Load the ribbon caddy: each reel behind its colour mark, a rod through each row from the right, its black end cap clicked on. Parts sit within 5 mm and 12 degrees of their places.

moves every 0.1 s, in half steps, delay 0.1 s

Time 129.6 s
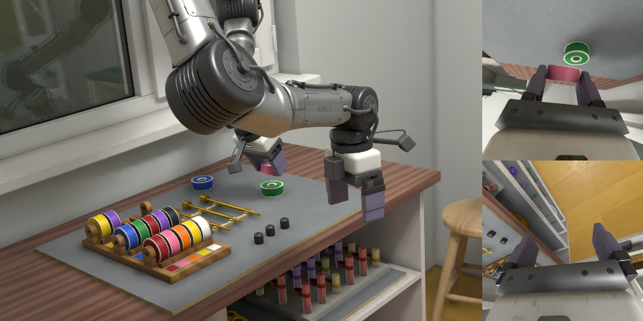C518 R536623542500600500543500410094e484551484 L502636645531590531429500571052e493550699

L409492467472500528500
L409490467472500528500
L409492467475500528500
L409492467475500528500
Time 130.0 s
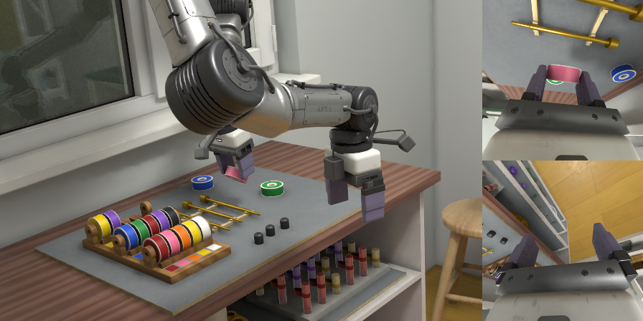C518 R536623542500600500543500410094e484551484 L483634638512599512429500571052e487548702

L407490466473500527500
L409488467473500527500
L407488466472500528500
L406490463472500528500
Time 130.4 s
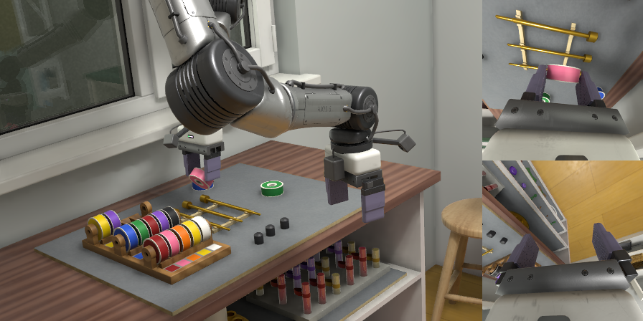C518 R536623542500600500543500410094e484551484 L463632630493599493430500571052e483547703

L406490465475500528500
L405490462475500528500
L407494457473500527500
L409498454473500527500
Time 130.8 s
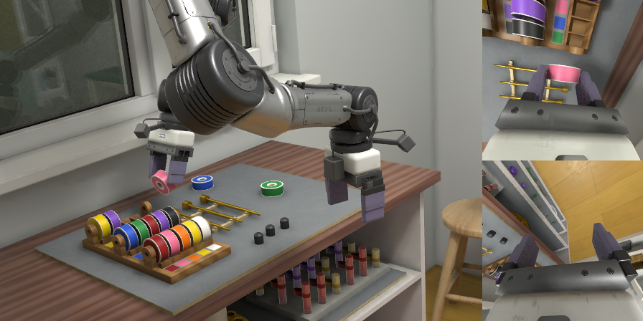C518 R536623542500600500543500410094e484551484 L445630623476594476429500571052e478547702

L418508454476500526500
L432520454479500523500
L454532463485500517500
L473542477
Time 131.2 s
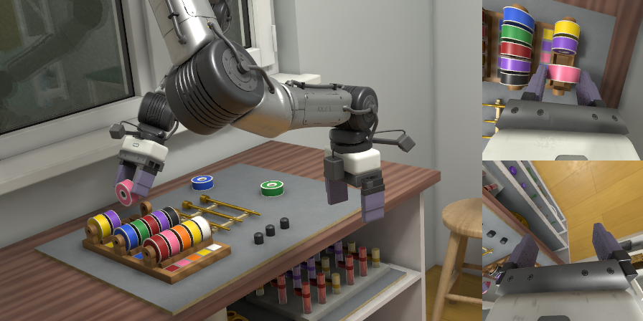C518 R536623542500600500543500410094e484551484 L425632612458580457429500571052e475552695

L489540490
L497528496500502500500
L500514500
L500506500500500500500
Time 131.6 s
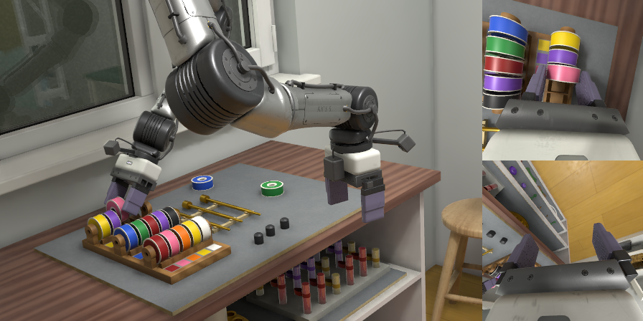C518 R536623542500600500543500410094e484551484 L421639609455577455429500571052e475556687

hold
L500500500
hold
L502504501
L500512500
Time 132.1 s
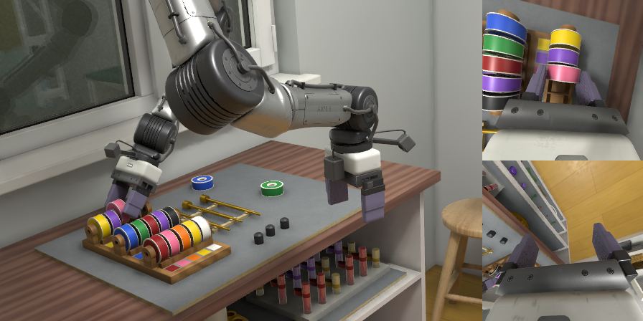C518 R536623542500600500543500410094e484551484 L422640609455577455429500571052e475557687

L501518498
L500518500
L500512500
hold
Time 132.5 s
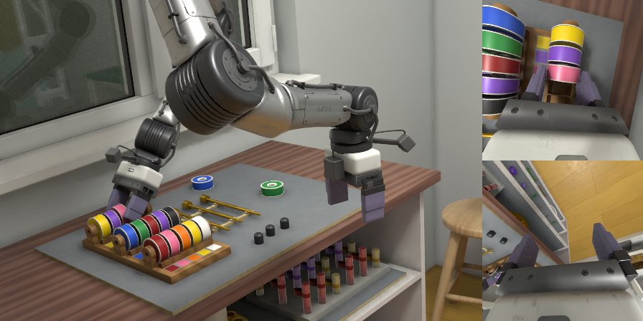C518 R536623542500600500543500410094e484551484 L422643609455577455429500571052e476558685

hold
hold
L500500500500500500510
L500500500500500500507
hold
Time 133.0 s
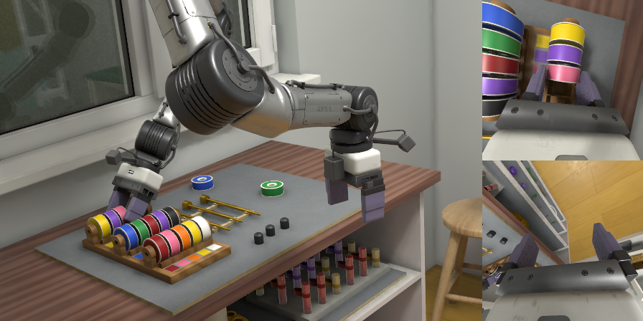C518 R536623542500600500543500410094e484551484 L422644609455577455429500571052e476558684

hold
hold
hold
L503490504
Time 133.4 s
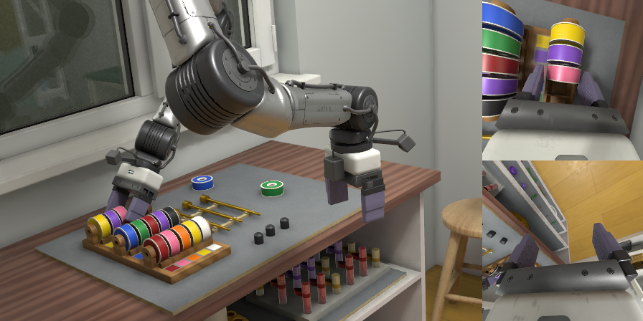C518 R536623542500600500543500410094e484551484 L422644609455577455429500571059e476558684

L505474507
L516462517505500496500
L528456532514498489500
L538464544523496482500
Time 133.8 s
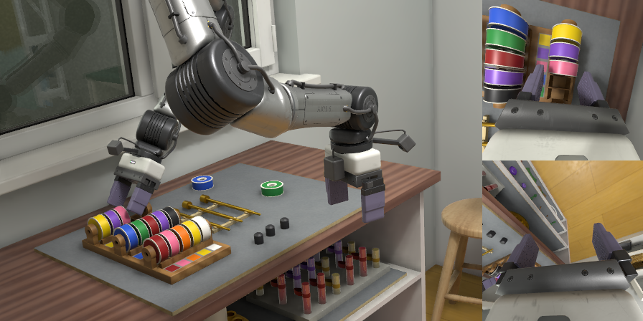C518 R536623542500600500543500410094e484551484 L424638611456579457429500571059e476556689

L542480549527494478500
L542492549531494475500
L539494551531494475500
L537496555531494475500
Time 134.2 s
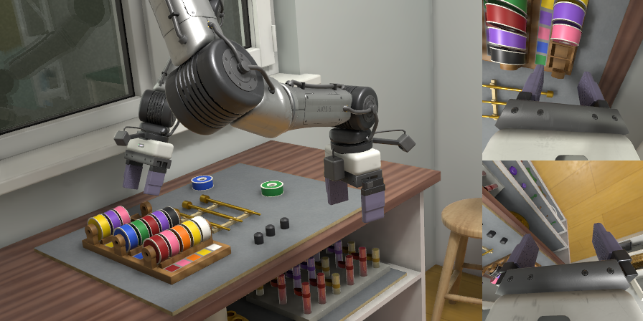C518 R536623542500600500543500410094e484551484 L433634622471592473426497568059e471549698

L537498555531496475500
L537500555531496475500
L533500558531494475500
L531500558531494475500
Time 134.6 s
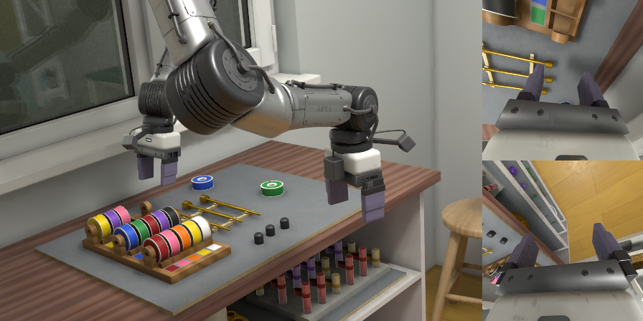C518 R536623542500600500543500410094e484551484 L440633632487599491424495565059e467545702

L532502557531494475500e490496502
L530502556532496476500
L529502558532496476500
L528502559531494475500
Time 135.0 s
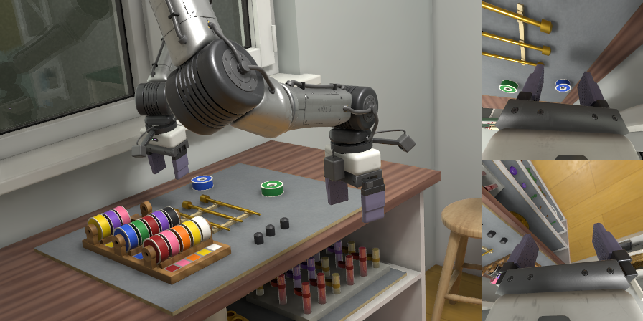C518 R536623542500600500543500410094e484551484 L447633646506598517420494560059e464543704

L528502559531494475500
L529500558531496475500
L529500558531496475500
L528500559531496475500
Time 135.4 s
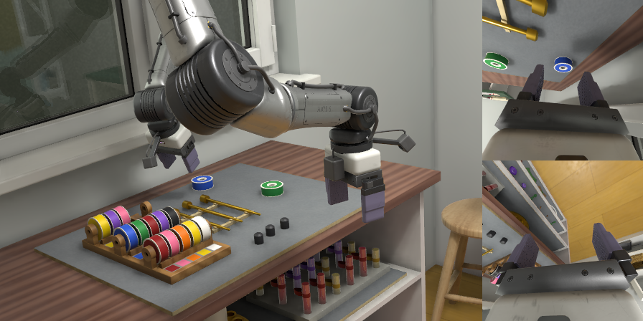C518 R536623542500600500543500410094e484551484 L453633659522589539417496556059e461543703

L528498559530494477500
L525500556530494477500
L525504553529496479500
L521514542523496482500
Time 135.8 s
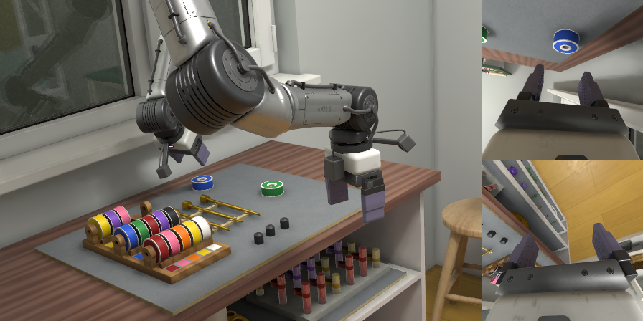C518 R536623542500600500543500410094e484551484 L459634671534573559414499552059e460543702

L514528530515498488500
L508534515508498493500
L503528504
L500516500
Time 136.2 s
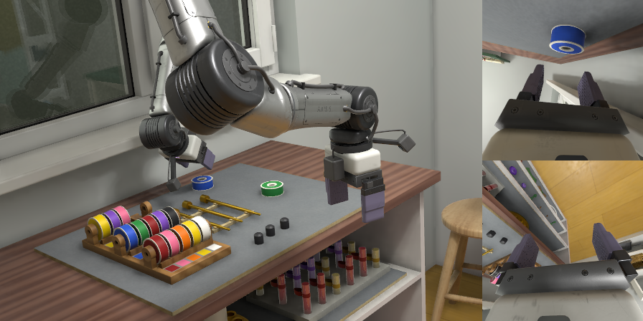C518 R536623542500600500543500410094e484551484 L461639677539564566413501550059e459546697

hold
hold
L500500500
hold
L500508500
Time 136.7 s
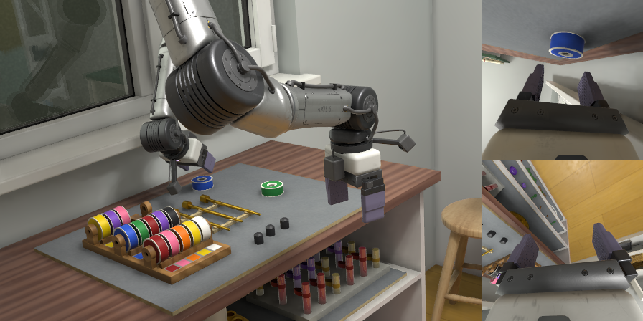C518 R536623542500600500543500410094e484551484 L461641677539564566413500550059e459547695

L502524501
L500536500
L501542498
L500536500
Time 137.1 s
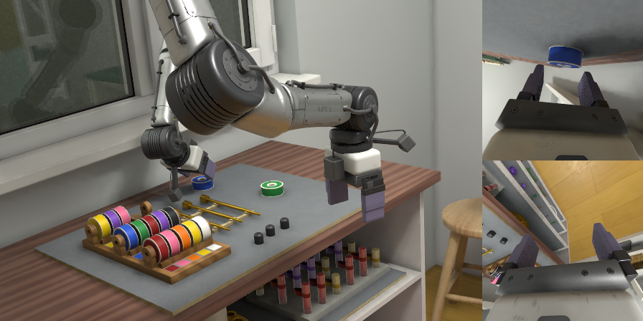C518 R536623542500600500543500410094e484551484 L461646677539564566413500550059e459550692

L500526500
L500514500
hold
hold
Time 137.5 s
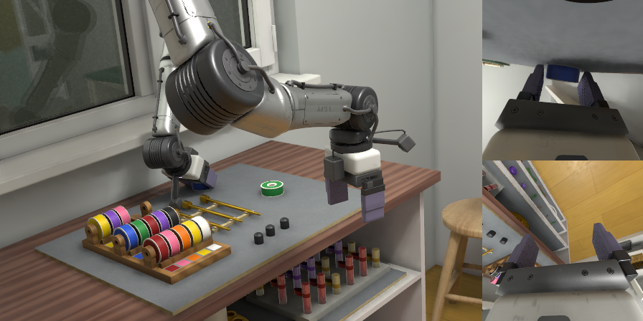C518 R536623542500600500543500410094e484551484 L462651677539564566413500550059e459552688

L500500500502500501489
hold
hold
hold
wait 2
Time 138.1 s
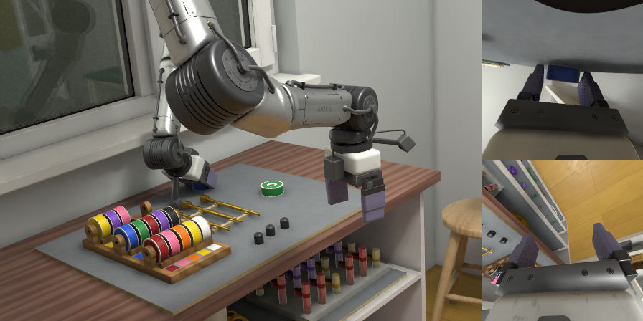C518 R536623542500600500543500410094e484551484 L462651677538564567413500550059e459553687

hold
hold
L500498500
L500482500500500500494
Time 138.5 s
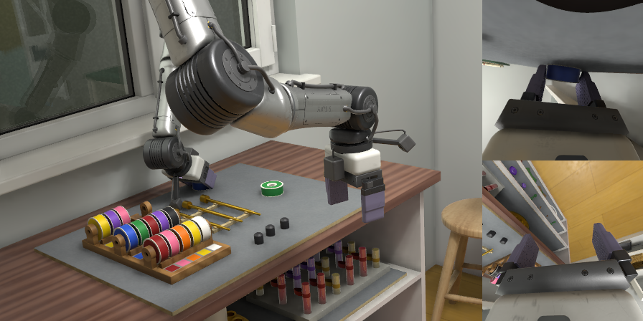C518 R536623542500600500543500410094e484551484 L462651677538564567413500550053e459553687

L498464499497500501500e506482532
L494446490493502505500
L488438476486502511500
L480452460478504516500
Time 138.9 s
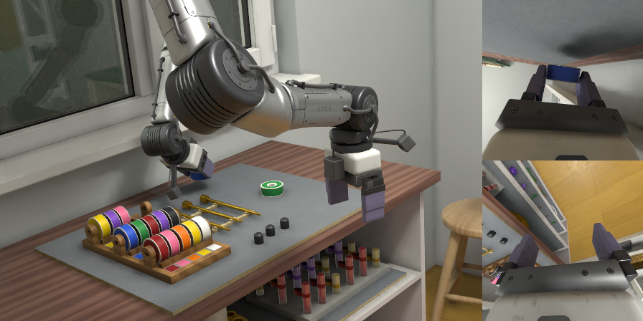C518 R536623542500600500543500410094e484551484 L461642675537568564414499551052e460549694

L475474451474506520500
L473490448472506524500
L473494448470504523500
L473494448470504523500
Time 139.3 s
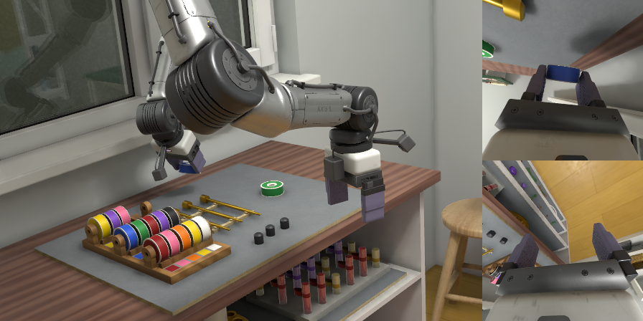C518 R536623542500600500543500410094e484551484 L456637665527584548416496554052e461544701

L473494448470504523500
L473494448470506523500
L475494449470506523500
L474494451470504523500
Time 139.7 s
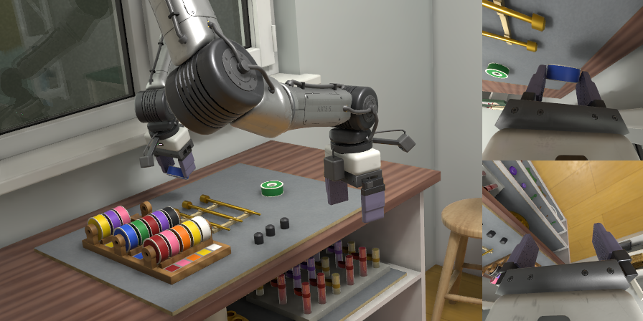C518 R536623542500600500543500410094e484551484 L450635654514595527419495558052e462542703

L474492451470504523500
L472492450470504523500
L473492448469506525500
L475492449469506525500e526506502
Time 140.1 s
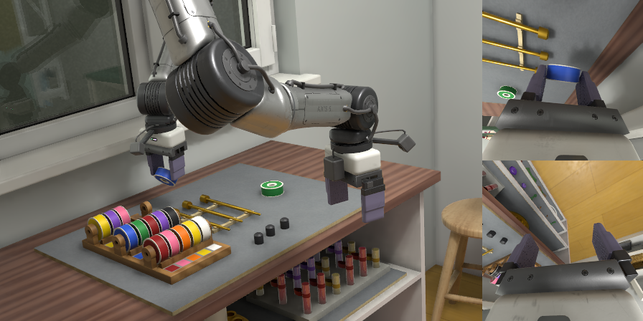C518 R536623542500600500543500410094e484551484 L444634643497600505422495562052e465542705

L475490449470504523500e527508500
L471488447470504523500
L468490448470504523500
L470492449470506523500
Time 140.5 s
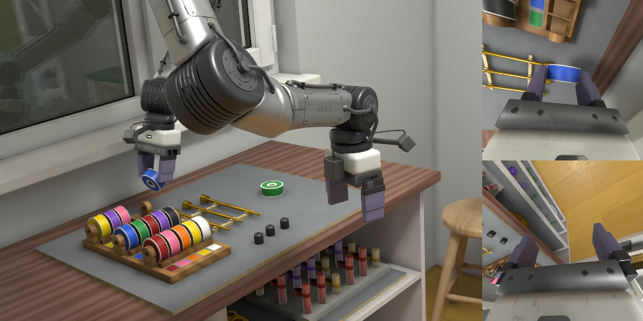C518 R536623542500600500543500410094e484551484 L438632631480597483425496566052e470544705

L470490449470506523500
L470492449470504523500
L467496450472504524500
L468510457475506523500
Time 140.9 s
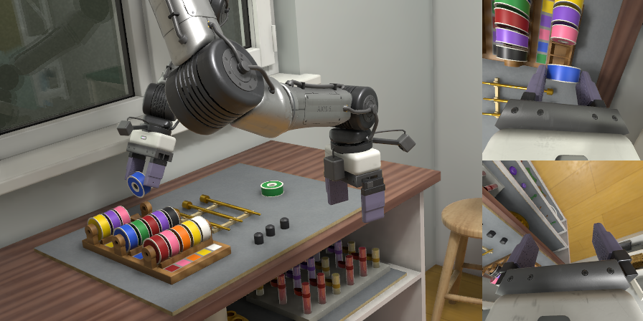C518 R536623542500600500543500410094e484551484 L432630620464586464428499569052e474547702

L473526464477504518500
L484540478487502509500
L489542490
L495532497
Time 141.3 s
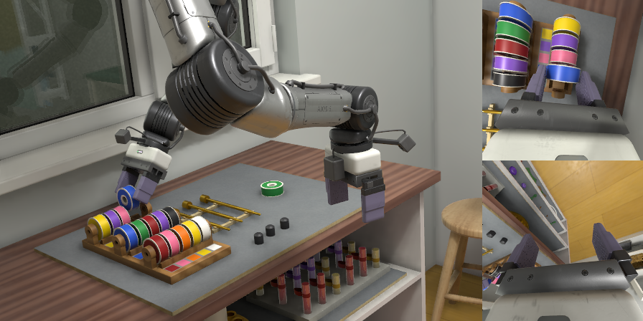C518 R536623542500600500543500410094e484551484 L427636614455577454429501571052e479553694

L498522499
hold
hold
hold
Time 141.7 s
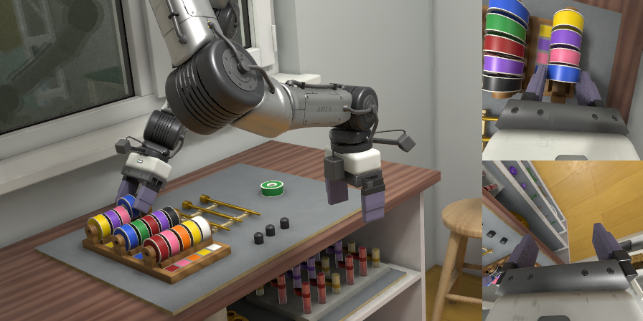C518 R536623542500600500543500410094e484551484 L426640613455577454429501571052e479555691

hold
L500510500
L502518501
L502520501499500502500
L500516500
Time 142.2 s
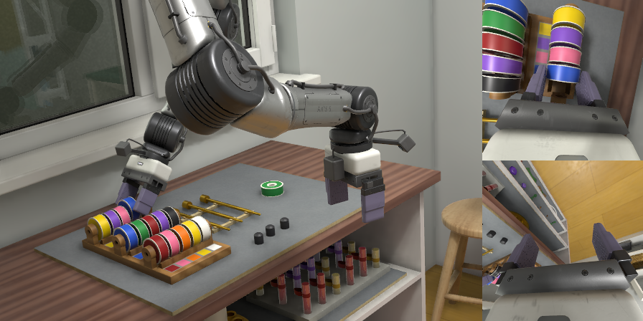C518 R536623542500600500543500410094e484551484 L426642614455577454429501571052e480556690

hold
L500502500
hold
hold
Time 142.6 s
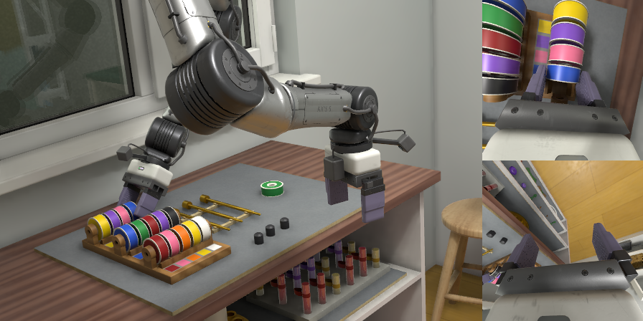C518 R536623542500600500543500410094e484551484 L426644613454576454429500571052e480557688

L500500500500500500510
L500500500500500500507
hold
hold
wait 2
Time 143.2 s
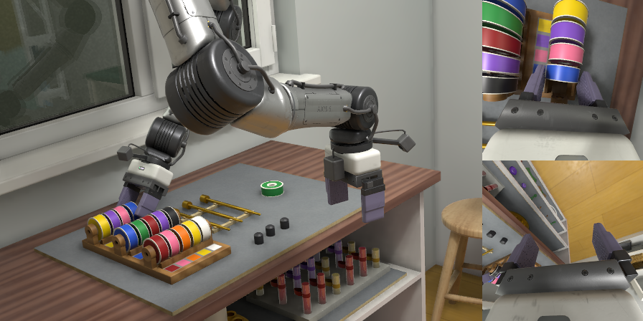C518 R536623542500600500543500410094e484551484 L427644614454576454429500571059e481556688

L500498500
L503482504
L509466509503500499500
L525456522509500491500
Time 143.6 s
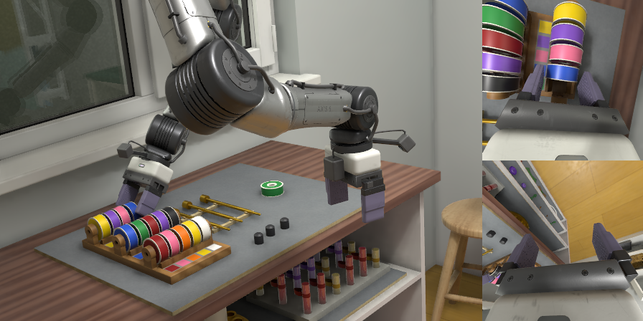C518 R536623542500600500543500410094e484551484 L427643614454576454429500571059e481556689

L540454532515500483500
L552466538521500477500
L560484540525500472500
L564494537528500472500
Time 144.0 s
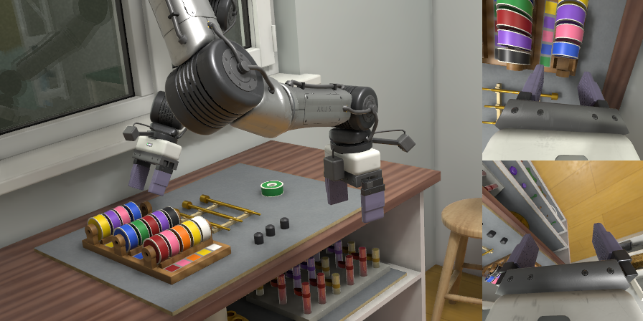C518 R536623542500600500543500410094e484551484 L436634621465587465430500571059e479549700

L565498535528500472500
L566500534528500472500
L566502534528498472500
L567502532526500471500
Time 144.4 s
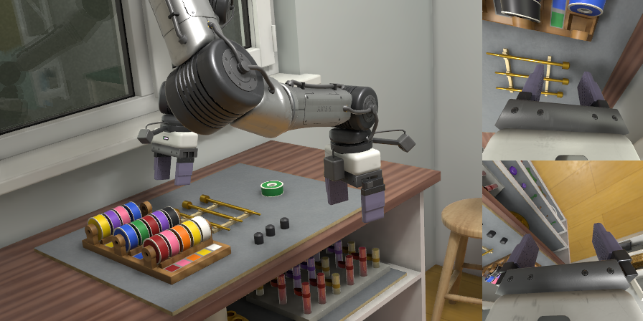C518 R536623542500600500543500410094e484551484 L450633629484597484430500571059e477546703

L567504532526500471500
L565504531527500473500
L565502531527500473500
L566502529528500472500
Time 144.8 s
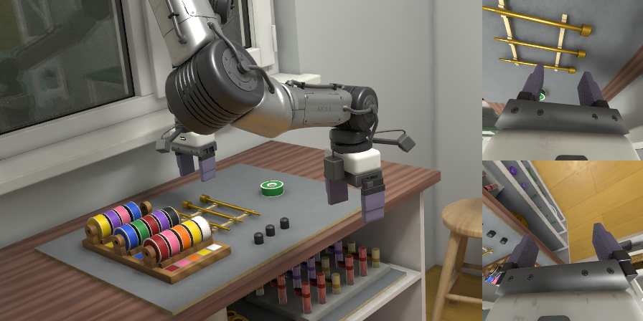C518 R536623542500600500543500410094e484551484 L464634636504600504429500571059e477546703

L566502529528500472500
L566500529528500472500
L567500532528500472500
L567500532528500472500
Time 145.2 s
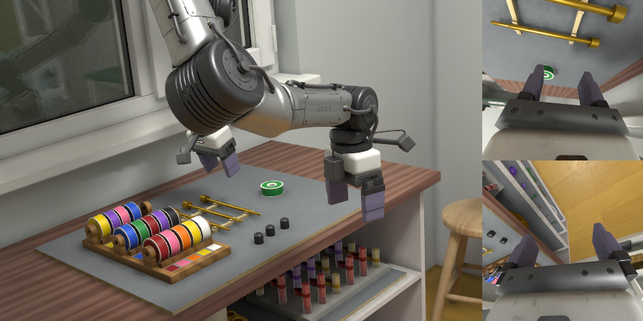C518 R536623542500600500543500410094e484551484 L478634643524594525429500571059e478548701

L565500531528500472500
L565498531528500472500
L565498531525500472500
L564502528524500474500
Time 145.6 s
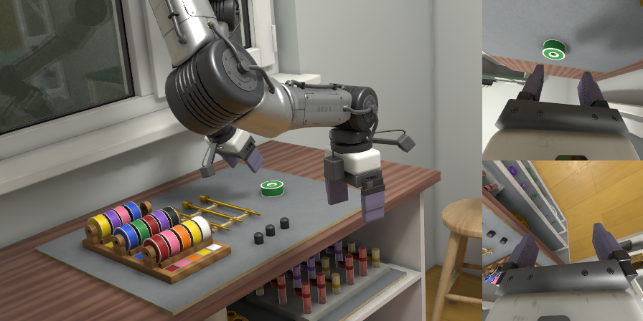C518 R536623542500600500543500410094e484551484 L491634649541582541429500571059e480551698

L559508526523500476500
L543520517518500482500
L523532512510500489500
L509532505
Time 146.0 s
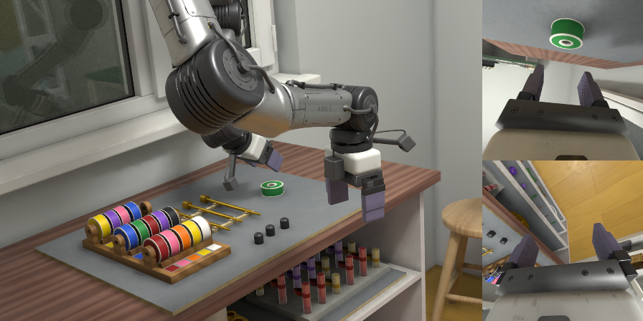C518 R536623542500600500543500410094e484551484 L503636654553566553429500571059e483554693

L502522501
L500510500
hold
hold
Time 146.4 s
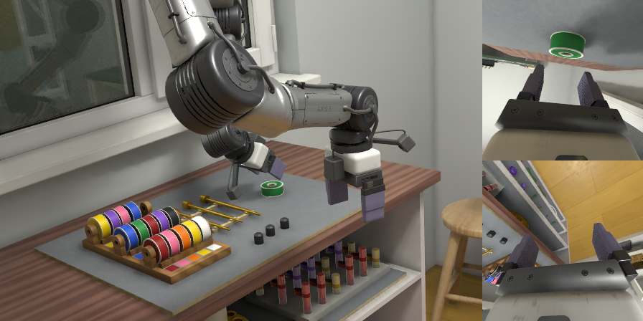C518 R536623542500600500543500410094e484551484 L504641655554564554429500571059e483556690

L500516500
L498534499
L498542499
L500540500
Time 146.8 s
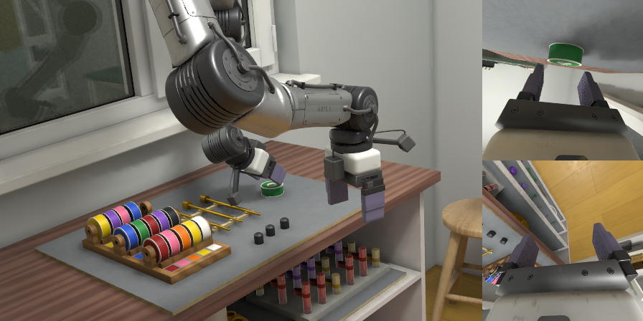C518 R536623542500600500543500410094e484551484 L504645655554564554429500571059e482557688

L502530501
L501518498
L498508499
hold
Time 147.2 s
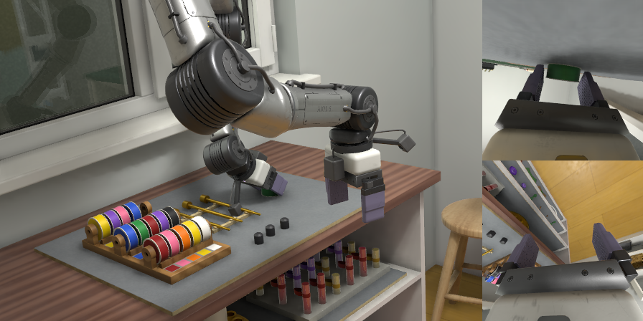C518 R536623542500600500543500410094e484551484 L504651655554564554429500571059e482559683

hold
L500500500500500500489
hold
hold
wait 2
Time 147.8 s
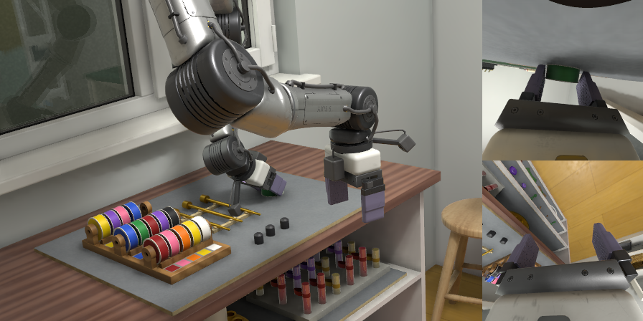C518 R536623542500600500543500410094e484551484 L504651655554564554429500571053e482559683

hold
L500498500
L500482500500500500495
L498464499499500502500e509488527
L485444494495500506500
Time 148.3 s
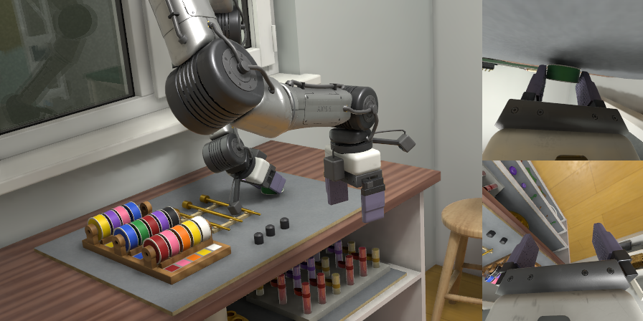C518 R536623542500600500543500410094e484551484 L504648655554565554429500571052e482559684

L471436487487500512500
L453454478481500520500
L440478472477500524500
L436490467473500527500
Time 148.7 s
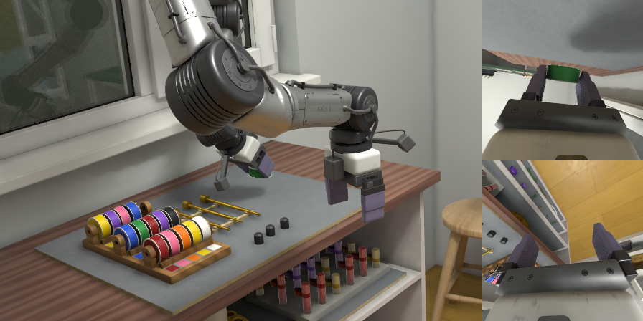C518 R536623542500600500543500410094e484551484 L496638651546576546429500571052e482553694

L435494469473500527500
L439496471475500528500
L438496468474500529500
L438494468472500528500
